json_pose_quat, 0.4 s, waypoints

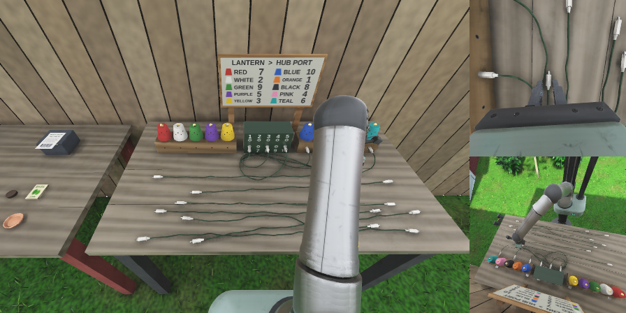R 579 -322 50, 4 -25 -97, -99 -13 0, 19. Base. Head 0 46. Camera 13 150 704, 70 0 -72, 0 -100 0
{"arm": {"position": [0.579, -0.322, 0.050], "rotation": [0.085, 0.746, -0.653, 0.098], "gripper": 0.019}, "base": [0.000, 0.000, 0.000], "head": [0.000, 0.799]}

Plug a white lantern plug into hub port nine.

{"arm": {"position": [0.579, -0.324, 0.018], "rotation": [0.091, 0.708, -0.695, 0.092]}}
